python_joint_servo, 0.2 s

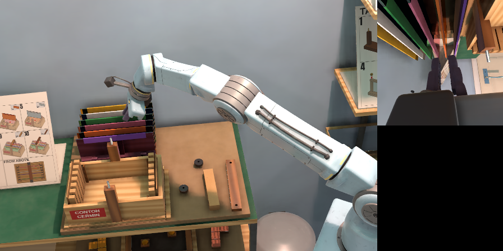R joints 2 64 -25 45 34 63 93, 840 -87 207, 48 23 -85, -57 82 -11, 13. Torso joints 588. Base. Camera 40 873 1218, 39 -64 -66, -88 -46 -7
arm.servo_j([0.043, 1.125, -0.432, 0.782, 0.596, 1.100, 1.630])
arm.gripper.move(0.013)
torso.move(0.588)
base.move(0.000, 0.000, 0.000)

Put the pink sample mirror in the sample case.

arm.servo_j([0.051, 1.145, -0.432, 0.793, 0.635, 1.069, 1.695])
